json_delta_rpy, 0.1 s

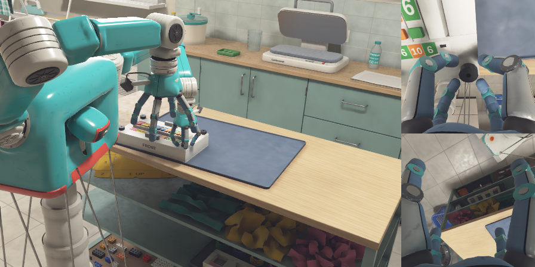R 392 -150 367, 0 0 -100, 0 100 0, 126, tips 0 -73 123, 72 0 123, 0 72 123, -72 0 123. L 297 358 78, 0 0 -100, 91 41 0, 38, tips 0 26 123, 25 0 123, 0 -25 123, -25 0 123. Base. Camera 695 -1026 756, -22 89 -40, 97 25 4

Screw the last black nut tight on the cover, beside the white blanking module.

{"left": {"position": {"x": 0.1, "y": -0.3, "z": -0.1}, "rotation": {"roll": -0.1, "pitch": 0.0, "yaw": 12.8}}}
